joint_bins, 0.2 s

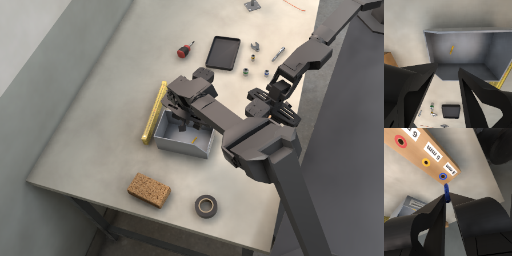R joints 68 52 52 -1 53 -1, 303 124 94, 15 35 -92, -93 36 -2, 7. L joints 31 37 76 9 63 -70, 490 174 104, -1 -16 -99, 99 -12 1, 34. Camera 188 636 938, 30 -45 -84, -90 -43 -10

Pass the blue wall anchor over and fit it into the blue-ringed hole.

127 128 135 129 121 127 7 128 128 128 128 128 128 133
